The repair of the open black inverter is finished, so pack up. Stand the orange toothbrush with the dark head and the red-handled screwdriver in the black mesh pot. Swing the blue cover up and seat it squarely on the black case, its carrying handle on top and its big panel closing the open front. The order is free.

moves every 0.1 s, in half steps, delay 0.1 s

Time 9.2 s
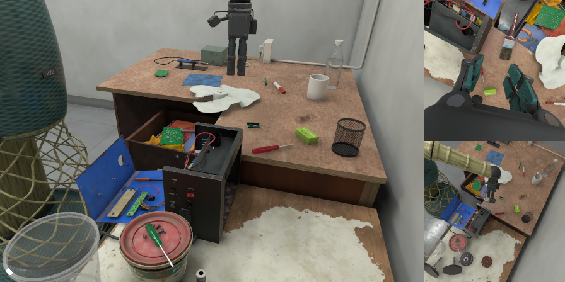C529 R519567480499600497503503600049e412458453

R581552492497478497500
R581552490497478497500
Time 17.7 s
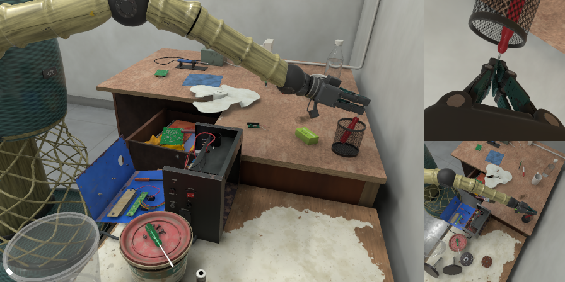C529 R611592473595531496503505600004e448522462

R498514499
R498504499500500500518
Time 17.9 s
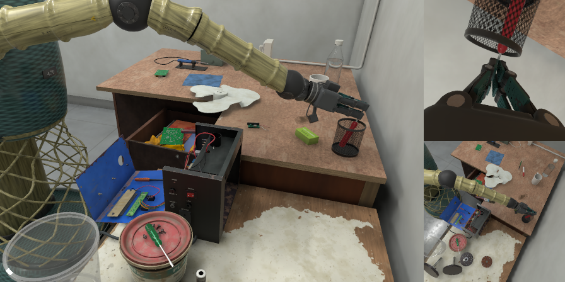C529 R611595473595531496503505600004e449525462

hold
hold
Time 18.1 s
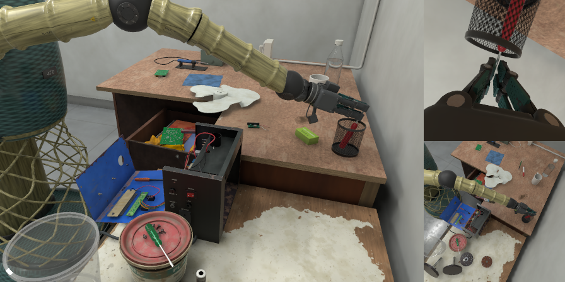C529 R611595473595531496503505600017e449525461

hold
hold
